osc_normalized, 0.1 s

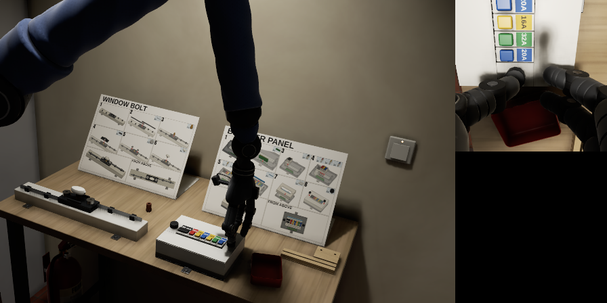R 133 -811 102, 0 0 -100, 83 -55 0, 23, tips 0 -24 177, 15 22 178, -15 21 178. Base. Camera -966 -582 829, 90 -15 -40, -12 -99 9

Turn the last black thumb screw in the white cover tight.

[0.000, 0.006, 0.023, -0.001, 0.006, 0.053, 0.60, 0.000, 0.000, 0.000, 0.000, 0.000, 0.000, 0.000, 0.000, 0.000, 0.000, 0.000, 0.000]
